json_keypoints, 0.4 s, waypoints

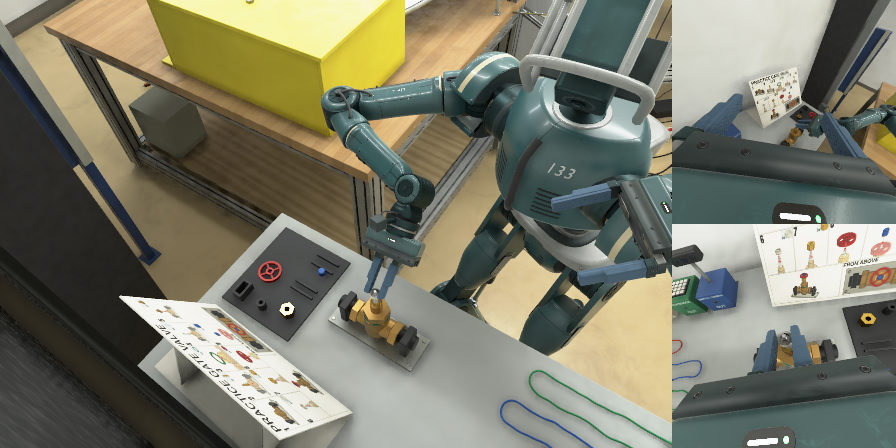R 467 -12 177, 69 37 -62, 48 -88 0, 19. L 297 224 497, 85 -46 -26, -48 -88 -3, 110. Base. Camera 716 440 1077, -23 -56 -79, -87 49 -10
{"right": {"points": [384.8, -57.0, 251.6, 457.9, 5.1, 176.9, 476.7, -29.6, 176.8]}, "left": {"points": [195.2, 279.0, 528.4, 265.9, 167.1, 495.0, 328.6, 280.8, 499.6]}, "base": [0.0, 0.0, 0.000]}

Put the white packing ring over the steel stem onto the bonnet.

{"right": {"points": [384.8, -57.0, 242.2, 459.8, 1.7, 167.5, 474.8, -26.1, 167.4]}, "base": [-0.1, 0.0, 0.000]}
